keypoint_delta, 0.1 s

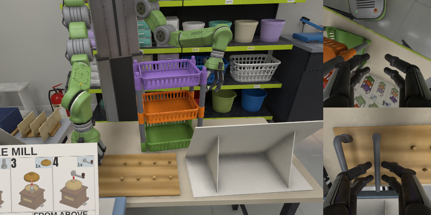R -274 550 568, 0 100 -4, 100 0 1, 21, tips 18 -19 146, 18 17 146, -18 18 146, -18 -17 146. L 220 427 924, -18 96 -19, 90 25 37, 33, tips 18 25 147, 18 -25 146, -18 -25 147, -18 25 147. Base. Camera 613, -1 50 87, 100 3 0

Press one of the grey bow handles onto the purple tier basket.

R501503500505501499494500499t500503501i500497501m500497501r500503501 L500500500t500500500i500500500m500500500r500500500 B500500500
